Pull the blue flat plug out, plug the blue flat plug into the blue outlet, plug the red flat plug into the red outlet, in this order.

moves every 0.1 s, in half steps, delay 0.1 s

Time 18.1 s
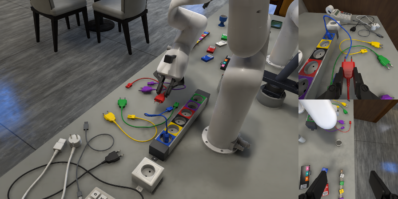C541 R549590517456584469418477553089e676517509 L515640421464558427410500544023e545521401

hold
hold
hold
hold
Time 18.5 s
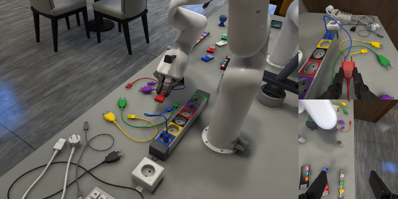C541 R549590517456584469418477553089e676517509 L515640421464557426410500544023e545521401

L501496498505504495500
L503492493511508487500
L508488490517512477500
L511488487520514473500
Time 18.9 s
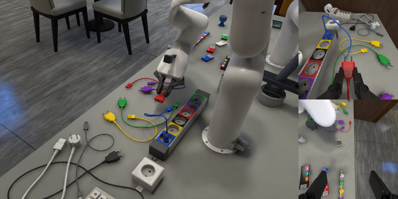C541 R549590517456584469418477553089e676517509 L516639421464561429411502546023e551519398

L511488487522516470500
L509486486524516470500
L509486487526516469500
L511484487526516469500
